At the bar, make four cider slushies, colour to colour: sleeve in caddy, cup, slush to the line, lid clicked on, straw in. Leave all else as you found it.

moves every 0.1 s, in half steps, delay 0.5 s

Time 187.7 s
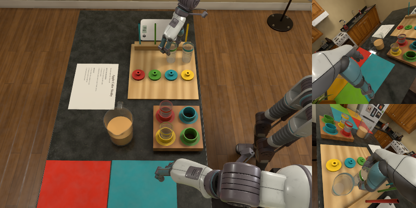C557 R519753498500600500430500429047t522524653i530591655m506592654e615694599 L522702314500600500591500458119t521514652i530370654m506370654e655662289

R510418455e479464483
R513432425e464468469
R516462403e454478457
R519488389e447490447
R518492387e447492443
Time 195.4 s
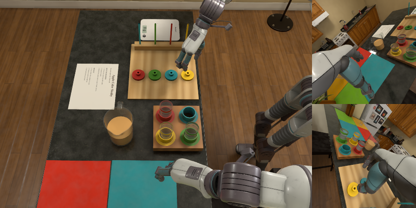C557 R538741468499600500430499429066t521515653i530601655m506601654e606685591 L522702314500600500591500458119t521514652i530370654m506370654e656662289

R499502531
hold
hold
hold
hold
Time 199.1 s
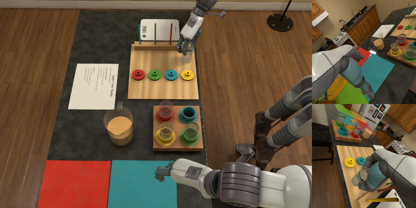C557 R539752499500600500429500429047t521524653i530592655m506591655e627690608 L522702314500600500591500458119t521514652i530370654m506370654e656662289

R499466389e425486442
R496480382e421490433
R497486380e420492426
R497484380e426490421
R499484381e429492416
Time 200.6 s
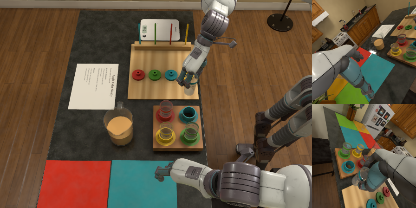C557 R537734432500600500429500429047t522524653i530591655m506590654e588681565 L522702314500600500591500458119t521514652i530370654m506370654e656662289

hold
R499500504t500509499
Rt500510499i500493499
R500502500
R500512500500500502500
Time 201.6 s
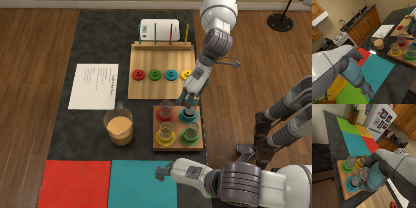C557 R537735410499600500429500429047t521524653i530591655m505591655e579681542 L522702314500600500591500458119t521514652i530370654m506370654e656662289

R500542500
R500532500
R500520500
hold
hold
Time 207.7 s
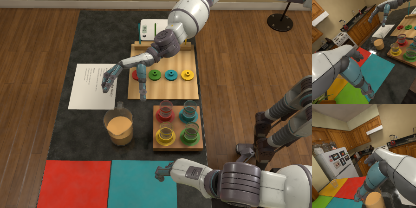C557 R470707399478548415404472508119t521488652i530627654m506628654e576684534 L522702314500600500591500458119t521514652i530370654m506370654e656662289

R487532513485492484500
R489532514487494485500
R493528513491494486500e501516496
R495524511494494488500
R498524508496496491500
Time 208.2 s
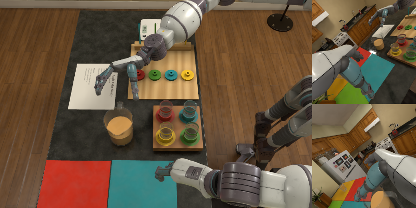C557 R463713402488529405402485508119t521488652i530627654m506628654e576691531 L522702314500600500591500458119t521514652i530370654m506370654e656662289

R497518505497498493500
R497510503499498496500
hold
R500502500500500498500
hold
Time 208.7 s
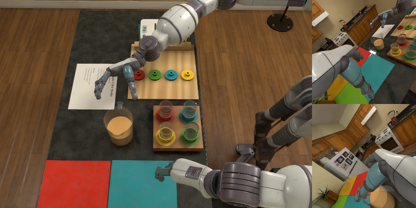C557 R462720405497522402400497503119t521488652i530627654m506628654e576695529 L522702314500600500591500458119t521514652i530370654m506370654e656662289

hold
R500516500
R500536500
R500562500
R498574502e505554487
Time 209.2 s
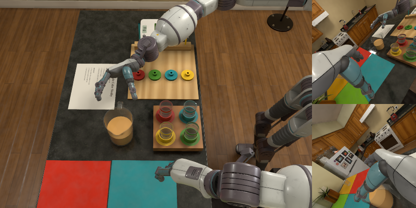C557 R461722405498521402400500502119t521488652i530627654m506628654e576695529 L522702314500600500591500458119t521514652i530370654m506370654e656662289

R500582502e506556483
R500580502e508556481
R500564500498500502500e508548481
R500544498e507536485
R500522500e504518493
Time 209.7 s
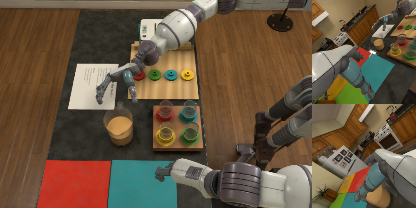C557 R461731405498521402400500502119t521488652i530627654m506628654e577700528 L522702314500600500591500458119t521514652i530370654m506370654e655662289

Re502506498
hold
R500502500
R498504498
R498516489t501498499i500502499m500502500
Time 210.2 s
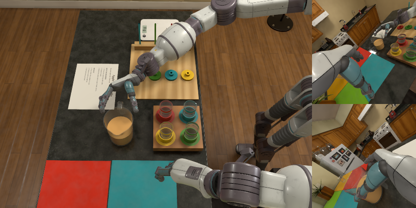C557 R461746405499520402400500501119t521488652i530627654m506628654e578713523 L522702314500600500591500458119t521514652i530370654m506370654e655662289

R501532480
R501546467500502500500m500502500
R498548463t500499500i500501500
R498540463
R499526467
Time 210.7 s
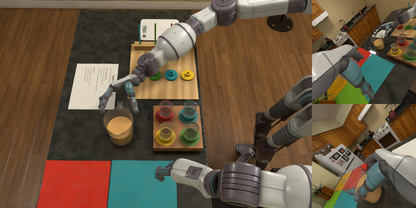C557 R461747405498520402400500501119t521488652i530627654m506628654e579713523 L522702315500600500591500458119t521514652i530370654m506370654e655662289

R501516469
R500512473
R500504482
R500502492
hold
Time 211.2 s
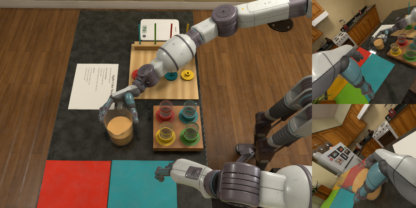C557 R461758397498520402400500502119t521486652i530630653m506630654e580720512 L522702314500600500591500458119t521514652i530370654m506370654e655662289

Ri500495501m500498500
Ri500491501m500495500
Ri500489501m500491500
Ri500490500m500490500
Ri500495500m500489500
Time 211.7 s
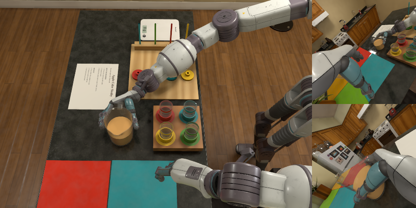C557 R461759393498520402400500502119t521485652i530630653m506630654e580722505 L522702314500600500591500458119t521514652i530370654m506370654e655662289

Ri500501500m500489500
Rt500513503i500493501m500499500
Rt500526505i500483501m500497500
Rt500536505i500477501m500493500
Rt500532504i499477501m500491500
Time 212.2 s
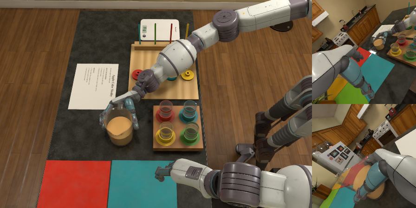C557 R461760393498520402400500502113t522485652i530618654m506620654e580722505 L522702314500600500591500458119t521514652i530370654m506370654e655662289

Rt500534504i499472500m500487500
Rm500486499
hold
hold
R500498500
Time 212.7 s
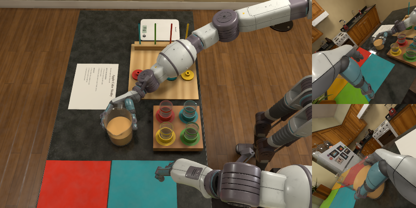C557 R461760393498520402400500502104t522492653i530617655m506616654e580722505 L522702314500600500591500458119t521514652i530370654m506370654e655662289

R500494500
R500488500
R500484500
R502482500
R502486500500500500500t505534504
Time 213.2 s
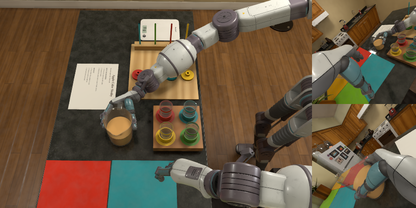C557 R461760393498520402400500502104t521492654i530617655m506615655e580722505 L522702314500600500591500458119t521514652i530370654m506370654e655662289

hold
R502494502
hold
hold
R502490502
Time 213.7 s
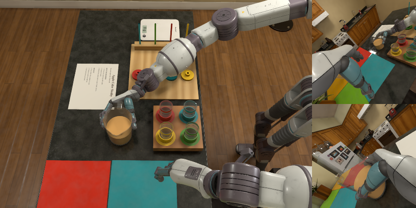C557 R461757392498521402400500502104t518492653i529617655m505616654e580721507 L522702314500600500591500458119t521514652i530370654m506370654e655662289

R503482503502502500500
R503476503504502499500
R505480503506504499500t505533504
R507482504508504500500
R509484504509506498500
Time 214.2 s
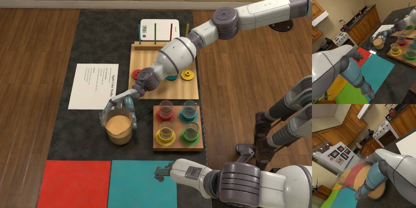C557 R461757393498521402400500502104t519492653i529617655m505615654e580720507 L522702314500600500591500458119t521514652i530370654m506370654e656662289

R507482506511506498500
R509480506513506499500
R514482509515508499500
R520482513515510497500
R527482514517510498500e494446536
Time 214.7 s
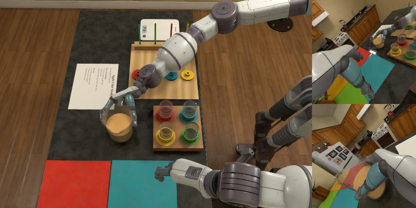C557 R462753393494526404400500506104t520492653i529617655m505615654e578715512 L522702314500600500591500458119t521514652i530370654m506370654e656662289

R532480520517510498500e495448540
R538472523517510496500e498448545
R541458526517510496500e498434547
R545438527520510494500t505532504i500472500e498408543
R549424530520510494500e501388539
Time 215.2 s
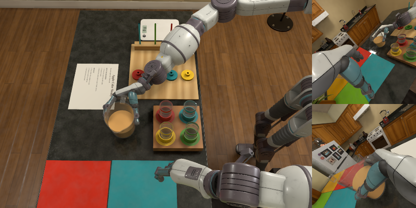C557 R464749395488536408401500514104t520492653i529617655m505615654e576705519 L522702314500600500591500458119t521514652i530370654m506370654e655662289

R554420531520508494500e507380534
R556420533520508494500e511380531
R556432535518508494500e514390528
R555448537518506494500e517404524
R553460537518506492500e519418523
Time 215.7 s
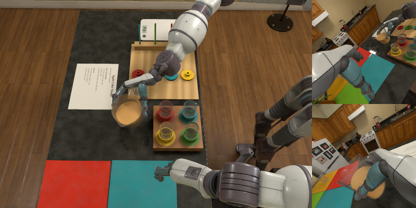C557 R474740402480551416403501524104t521492653i529617655m505615654e576691531 L522702314500600500591500458119t521514652i530370654m506370654e655662289

R551458538516504493500e521422523
R553466537516504493500e521432523
R553478539514502493500e521444525
R551488538513502495500t502532504m501488500e519456525
R549496538512500494500e519466527
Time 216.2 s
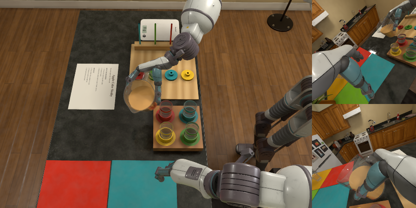C557 R487725411476564427405501532104t522492653i529617655m505615655e579665539 L522702314500600500591500458119t521514652i530370654m506370654e655662289

R547510537510500494500e517478526
R543518536507500495500e514486528
R541528536507498497500e512498529
R540534534t501532504i500471500e509510531
R536532531502498498500e509514531
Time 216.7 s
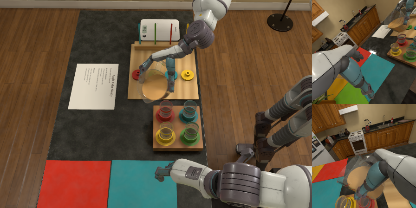C557 R501721421477573436406502535104t522492653i529617655m505615655e584651546 L522702314500600500591500458119t521514652i530370654m506370654e656662289

R534534530e509516531
R533538528500498498500e506520528
R527534525e506520526
R522532519e504520519
R517532516e503522515
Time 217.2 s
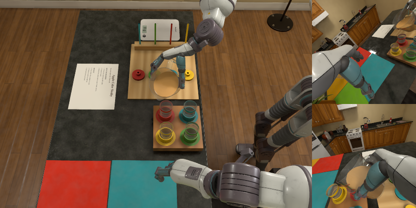C557 R511728429479577440406502535104t521492653i529617655m505615655e587650554 L522702314500600500591500458119t521514652i530370654m506370654e655662289

R514528511500498498500e500520510
R508518508e501512506
R505506505e502502502
Re502498498
hold
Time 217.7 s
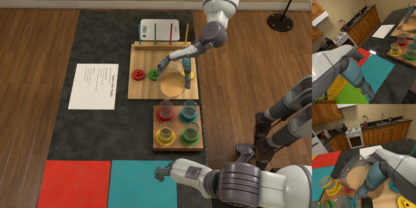C557 R518737436480577440406502534104t521492653i529617655m505615655e589655561 L522702314500600500591500458119t521514652i530370654m506370654e656662289

hold
hold
hold
hold
hold
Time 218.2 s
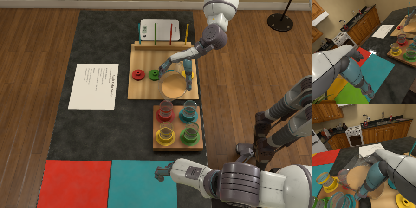C557 R520742437481578440406503533104t521492653i529617655m505615655e589658563 L522702314500600500591500458119t521514652i530370654m506370654e655662289

hold
Rt502531504
hold
hold
R502494500502500500500
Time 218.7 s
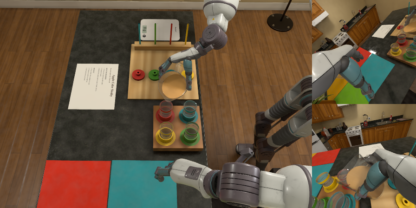C557 R520742437481578440406503533104t521492653i529617655m505615655e589658562 L522702314500600500591500458119t521514652i530370654m506370654e655662289

R500494502
R500492502504500499500
R499494504505500497500
R500492502507500497500
R497492503507500497500
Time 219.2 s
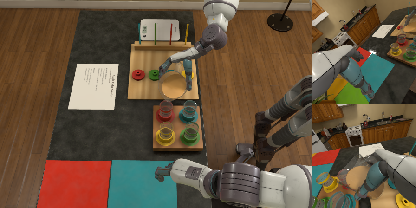C557 R520742437481578440406503533104t521492653i529617655m505615655e589658562 L522702314500600500591500458119t521514652i530370654m506370654e656662289

R500490502507500497500
R500490502507500497500
R502490498509500498500e500474482
R500488500509500498500e498472481
R500486498507500497500e500474484
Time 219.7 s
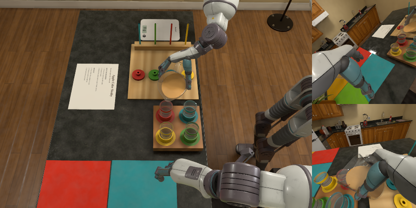C557 R519741437482580443406503534104t521492653i529617655m505615655e589656561 L522702314500600500591500458119t521514652i530370654m506370654e655662289

R500492500507500497500e499480485
R500488498507500497500e502478484
R500486500509500498500e502476484
R502490500509500498500e500480484
R500490498507498497500e500480484
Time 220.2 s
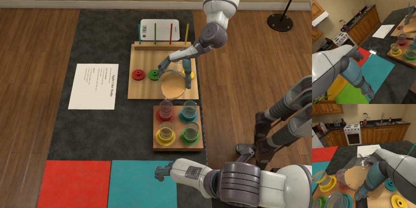C557 R519739437484584448406502534104t521492653i529617655m505615655e589651558 L522702314500600500591500458119t521514652i530370654m506370654e656662289

R500488498505500497500
R500488500505500497500
R500490500504500499500
R500492500504500499500t502530504m500488499
hold
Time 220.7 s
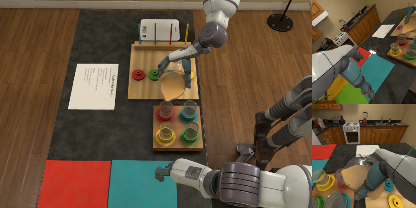C557 R519739437486587454406502534104t521492653i529617655m505615655e588646554 L522702314500600500591500458119t521514652i530370654m506370654e655662289

R502492500502500498500
R502492500502500498500
hold
R500494498502500500500
hold
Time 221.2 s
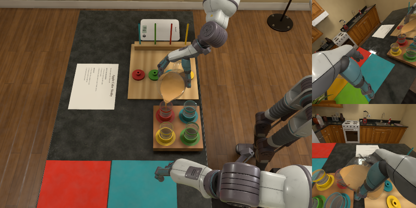C557 R518737437487589457406503534104t521492653i529617655m505615655e588643551 L522702314500600500591500458119t521514652i530370654m506370654e655662289

hold
R502492502502500498500
hold
R502492500
hold
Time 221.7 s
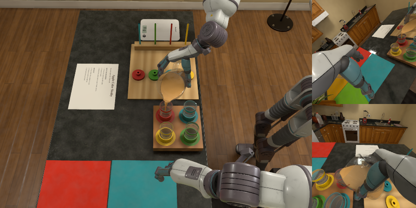C557 R518737437488590458406503534104t521492653i529617655m505615655e588642550 L522702314500600500591500458119t521514652i530370654m506370654e655662289

hold
R500494500502500498500
Rt501529504i501470500
hold
hold
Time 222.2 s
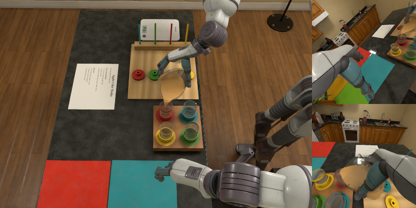C557 R518736437488590459406503534104t521492653i529617655m505615655e588641549 L522702314500600500591500458119t521514652i530370654m506370654e655662289

hold
hold
hold
R502494500502500500500
R502492500
